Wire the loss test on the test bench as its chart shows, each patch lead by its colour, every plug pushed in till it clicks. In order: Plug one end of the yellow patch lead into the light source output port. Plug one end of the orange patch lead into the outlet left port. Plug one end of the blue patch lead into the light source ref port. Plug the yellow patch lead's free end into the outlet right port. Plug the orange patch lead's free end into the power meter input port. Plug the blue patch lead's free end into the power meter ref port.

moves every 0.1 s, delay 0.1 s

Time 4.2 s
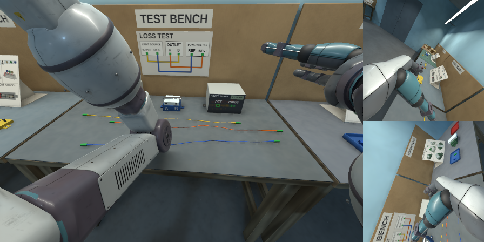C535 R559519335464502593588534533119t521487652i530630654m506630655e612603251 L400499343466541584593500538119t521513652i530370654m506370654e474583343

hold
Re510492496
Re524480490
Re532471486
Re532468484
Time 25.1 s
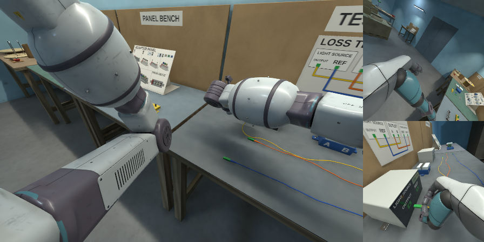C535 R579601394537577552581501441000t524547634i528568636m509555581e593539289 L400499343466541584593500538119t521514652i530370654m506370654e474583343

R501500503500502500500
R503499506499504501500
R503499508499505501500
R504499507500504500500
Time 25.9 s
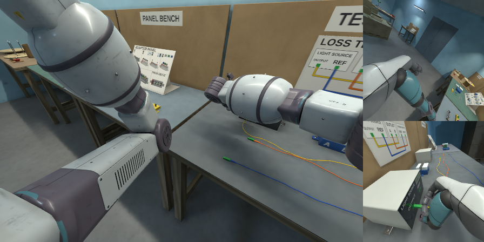C535 R581600398540578548576501435000t524547634i528568636m509555581e588540291 L400499343466541584593500538119t521514652i530370654m506370654e474583343

R502500502
Rt501504498
Ri501495497m500501499
Rt501505497m500501498
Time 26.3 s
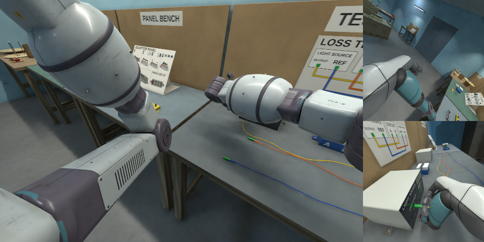C535 R581600398540578549576501435000t524547634i528568636m509555581e588540292 L400499343466541584593500538119t521514652i530370654m506370654e474583343

Rt501506497i501494497
Rt501507497
Ri501493496m500500499
R502500502
R503500503
R503501504
R503501505
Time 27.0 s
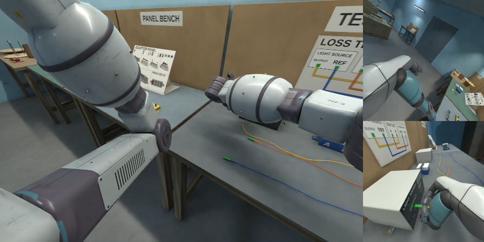C535 R582600398540578549576501435000t524547633i527568636m509556579e588540292 L400499343466541584593500538119t521514652i530370654m506370654e474583343

R504501505
R505501505
R505501506
R505502506
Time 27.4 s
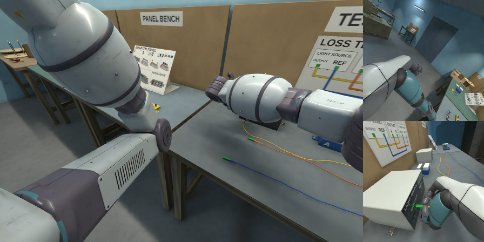C535 R583600400540578549576501435000t522547633i527569636m509556579e587540292 L400499343466541584593500538119t521514652i530370654m506370654e474583343

R505502506
hold
hold
hold
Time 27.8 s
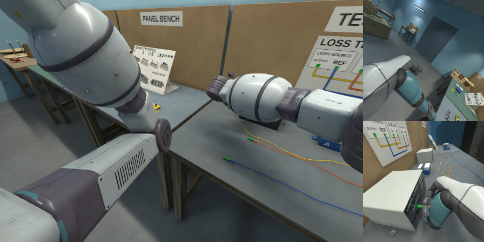C535 R583600400540578549576501435000t522547632i527569636m509556579e587540292 L400499343466541584593500538119t521514652i530370654m506370654e474583343

R500502501t502503499i501496498
R499502499t501500500i500499500
R499501498t500499500i500501500
hold
Rt499498500i500502500
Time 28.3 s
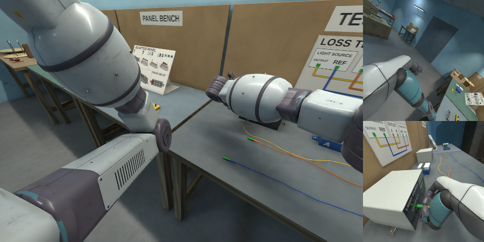C535 R583600400540578549576501435000t523547633i527568636m509556579e587540292 L400499343466541584593500538119t521514652i530370654m506370654e474582343

Rt500497500i500504500m500499502
Rt501494500i499507499m500499507
Rt501493500i499507499m500498509
Rm500499509
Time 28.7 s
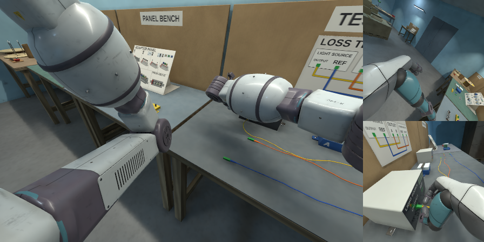C535 R583600399540578549576501435000t523543633i527573636m509555582e587540292 L400499343466541584593500538119t521514652i530370654m506370654e474583343

Rt501498500m500500507
hold
R498494498t501499500i500502500
R496486496
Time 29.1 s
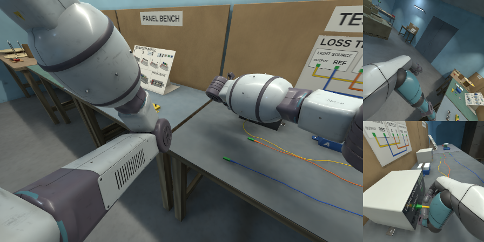C535 R583600399540578549576501435007t524539633i526578635m509554592e587540292 L400499343466541584593500538119t521514652i530370654m506370654e474583343

R493480490500496500500m500500501
R490479484499492500500
R489480480499488500500
R489482478498484500500
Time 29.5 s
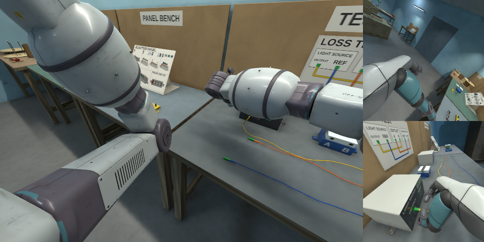C535 R580593395537578551580500440009t525538633i526579635m509554593e592535289 L400499343466541584593500538119t521514652i530370654m506370654e474583343

R494489479498482500500
R500497482498482500500
R504503484498482500500
R505506485498482500500
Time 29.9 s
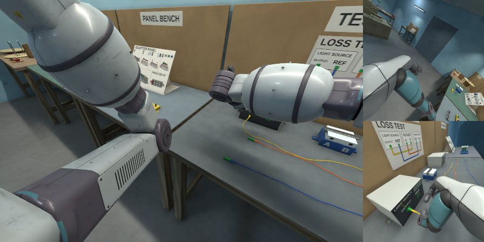C535 R576588386522579558594499465009t525538633i526580635m509554593e609527277 L400499343466541584593500538119t521514652i530370654m506370654e474583343

R505506485498481500500
R505506485498481501500
R506505486498482501500
R506506486498482500500
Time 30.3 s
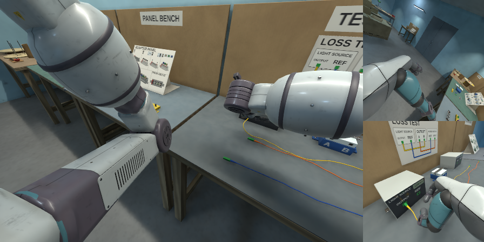C535 R578590381508580559599498489009t525538633i526580635m509554593e619526269 L400499343466541584593500537119t521514652i530370654m506370654e474583343

R506506486499481500500
R506506486499481500500
R506505486499482500500
R506506486498482501500
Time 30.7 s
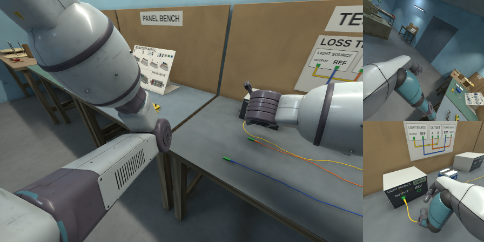C535 R580593375492582557599497517009t525538633i526580635m509554593e631525256 L400499343466541584593500537119t521514652i530370654m506370654e474582343

R506506487498481501500
R506506487499481500500e519499468
R506506487499481500500
R506505487499482501500
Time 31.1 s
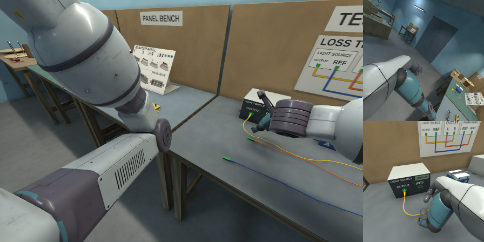C535 R581596368478583551590498543009t525538633i526580635m509554593e639525242 L400499343466541584593500537119t521514652i530370654m506370654e474582343

R506506487498482501500
R505508488498481500500
R502513494499482500500
R498520499499484501500e504504492
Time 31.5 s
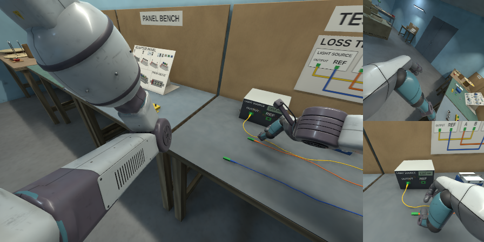C535 R583598362465585540575499567009t525538633i526580635m509554593e646526230 L400499343466541584593500537119t521514652i530370654m506370654e474582343

R496522503499488501500e500505501
R496518504500492500500e499506504
R498511503500496500500
hold
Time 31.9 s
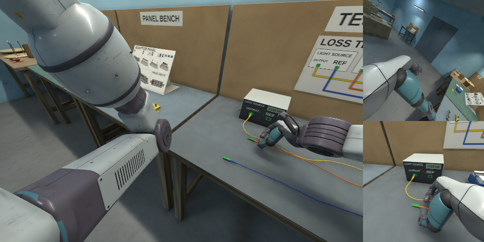C535 R581608362458585532560500580009t525538633i526580635m509554593e646528230 L400499343466541584593500538119t521514652i530370654m506370654e474582343

hold
R500500500
hold
hold
R499503505500499500500t499503500i500497500
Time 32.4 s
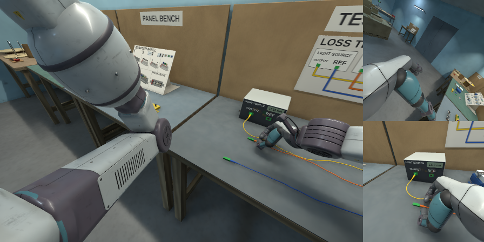C535 R581608363458585532560500580009t525538633i526580635m509554593e646528230 L400499343466541584593500538119t521514652i530370654m506370654e474582343

R498505509t499505500i500495500
R498507509
R499508506t500499500i500499500
R500507503t501502499i501497498m500500498
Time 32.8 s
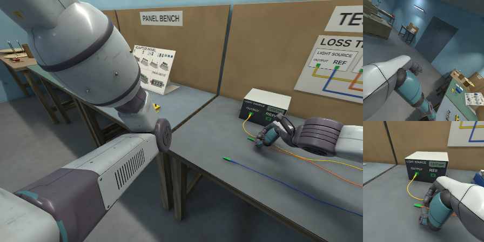C535 R580610365457585531559500581002t524542633i526575635m509554593e645529233 L400499343466541584593500538119t521514652i530370654m506370654e474582343

R500505501t500499500i500499500m500501500
R500503500t500499501i500500501
Rt500503499i500497499m500500499
R499501500t501507498i501493497m500499496
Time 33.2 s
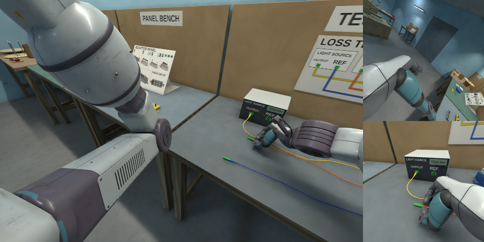C535 R580612366457585531559500581003t524542632i527574635m509555592e645531234 L400499343466541584593500538119t521514652i530370654m506370654e474582343

Rt501508497i501492497
Rt500498502i500503502m500500502
Rm500500503
Ri499505502
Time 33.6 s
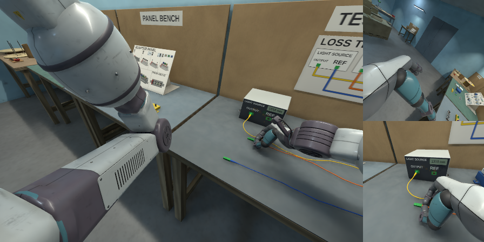C535 R580612366457585531559500580000t525546632i527571634m509554591e645531234 L400499343466541584593500538119t521514652i530370654m506370654e474582343

R500500500t499497502i499501501m500500501
R500500500
R500499500t499497501
hold
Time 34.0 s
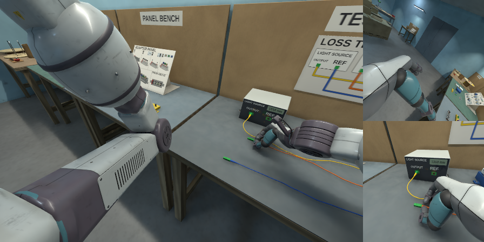C535 R580612366457585531559500581000t524543633i527574636m509554592e645531234 L400499343466541584593500538119t521514652i530370654m506370654e474582343

hold
R501500501t499500500i500498499
Rt500505500i501495500
Rt500506500i501495500
Ri501495500
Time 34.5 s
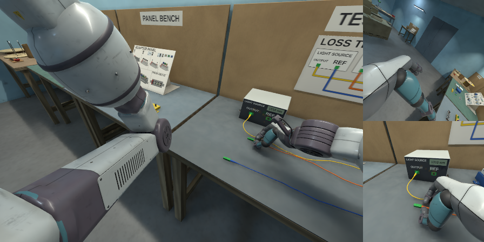C535 R580612367457585531559500581000t524543634i527571636m509554592e645531234 L400499343466541584593500538119t521514652i530370654m506370654e474582343

Rt500504500i500496500
Rt500499499i500499499
Rt501502498i501497498m500500499
Rt501505497i501495497m500500497
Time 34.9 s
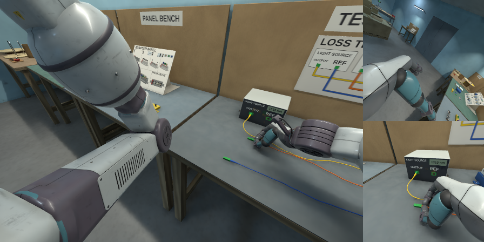C535 R580612367457585531559500580000t524546634i527568636m509554592e645531234 L400499343466541584593500538119t521514652i530370654m506370654e474582343

Rt501507496i501493496m500499496
Rm500500496
Rt501505498i501495497m500500496
Rt500503499i500497498m500500496
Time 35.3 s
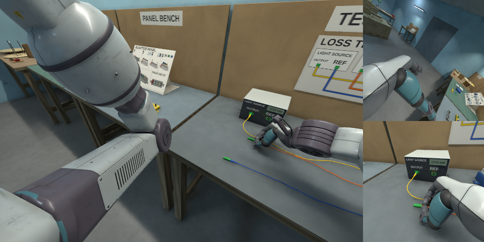C535 R580612367457585531559500580000t524547633i527567636m509553588e645531234 L400499343466541584593500538119t521514652i530370654m506370654e474582343

R500499500m500500496
R501494500500501500500m500500496
R501488499500502500500i501497498m500501497
R502483498500506500500e500491498
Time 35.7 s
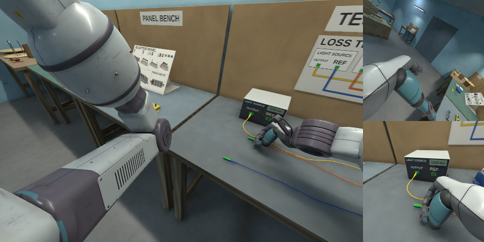C535 R580610367458585532560500580000t524547633i527568636m509554583e645530233 L400499343466541584593500538119t521514652i530370654m506370654e474582343

R505480496500510500500e500488497
R509479494499514500500i500496498
R511481491499517500500t501504499m500501499
R516487488499519500500t501505498i501495497m500501498
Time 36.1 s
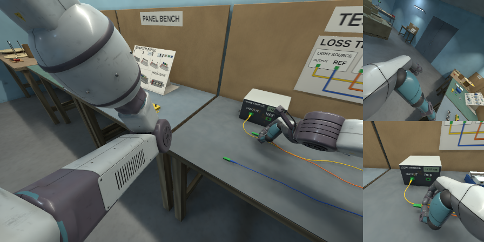C535 R584602365463585538573501569000t524547633i527568636m509555582e645526232 L400500343466541584593500538119t521514652i530370654m506370654e474583343

R520493486498519500500i501494497
R522497486498518499500t501506497i501493496m500500498
R523499485499518499500t501507497e500495498
R524501485499519500500
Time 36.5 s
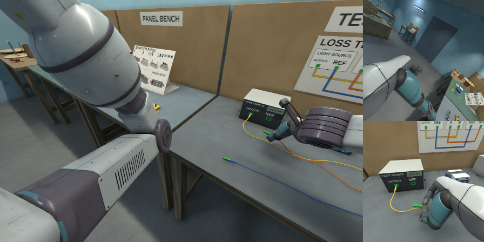C535 R593599359475585546589501546000t524547633i527567636m509556579e646525229 L400499343466541584593500538119t521514652i530370654m506370654e474583343

R524501484498519500500
R524500485498519499500
R524500485498519499500
R523501485498519499500
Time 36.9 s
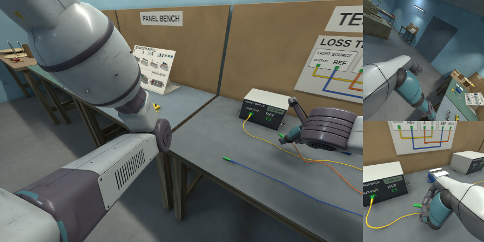C535 R604598353489586550598502519000t524547633i527568636m509556579e646525228 L400499343466541584593500538119t521514652i530370654m506370654e474583343

R524501485498519499500e498498504
R524501485498519500500e499497502
R524501485498519500500e499497502
R524500485498519499500
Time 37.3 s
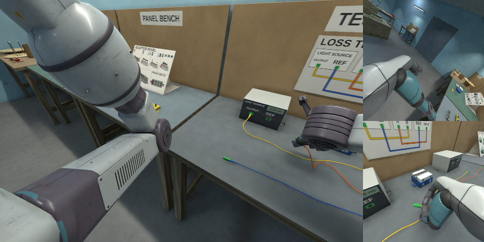C535 R615598346502587550600502491000t524547633i527568636m509556579e646524229 L400499343466541584593500538119t521514652i530370654m506370654e474583343

R524501486498519499500
R524501486498519500500
R524501487498519500500
R525502494498517499500
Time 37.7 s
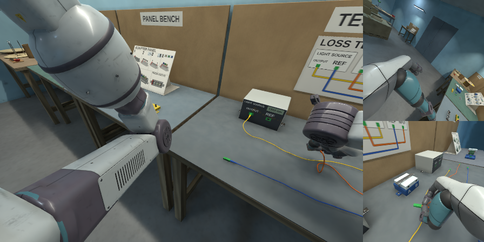C535 R624598340514587546595502468000t524547633i527568636m509556579e646525229 L400500343466541584593500538119t521514652i530370654m506370654e474583343

R525503502499515499500
R524504513499513500500t501505497
R523504520499511500500t501506497
R518504520499508499500t501505497
